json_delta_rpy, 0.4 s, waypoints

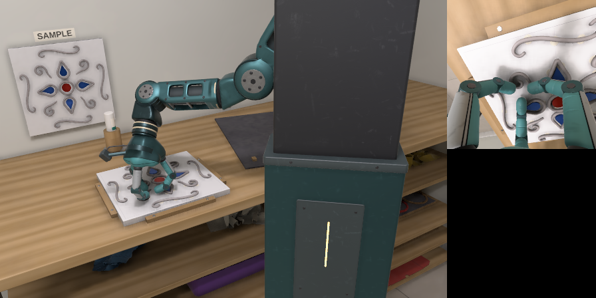R 13 431 22, 0 1 -100, 100 -6 0, 23, tips 0 -20 136, 17 10 137, -17 10 137. Base. Camera -808 30 538, 89 22 -41, 22 -97 -4

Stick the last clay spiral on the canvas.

{"arm": {"position": {"x": 0.5, "y": -0.6, "z": 6.8}, "rotation": {"roll": -0.4, "pitch": -0.3, "yaw": -0.5}, "thumb": {"thumb_x": 0.0, "thumb_y": 0.3, "thumb_z": -0.6}, "index": {"index_x": 0.3, "index_y": 0.0, "index_z": 0.2}, "middle": {"middle_x": 0.0, "middle_y": -0.1, "middle_z": 0.2}}, "base": {"forward": -0.2, "left": 0.0, "turn_left": 0.0}}
